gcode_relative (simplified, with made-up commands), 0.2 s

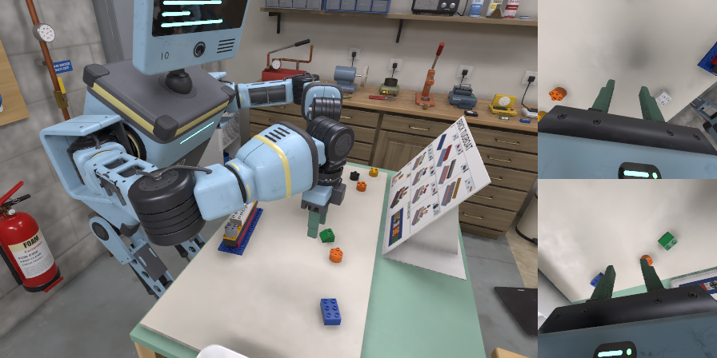R 562 -151 130, 0 -1 -100, 10 99 -1, 44. L 504 96 100, 0 0 -100, -95 -31 0, 44. Base. Camera 648 -690 571, -30 80 -52, 93 37 3

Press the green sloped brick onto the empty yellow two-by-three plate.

T1 G91 G1 X3.5 Y23.4 Z-13.9 A-0.1 B0.0 C7.4 S44.3
T2 G91 G1 X29.5 Y32.8 Z-6.2 A-0.2 B0.3 C2.1 S43.8
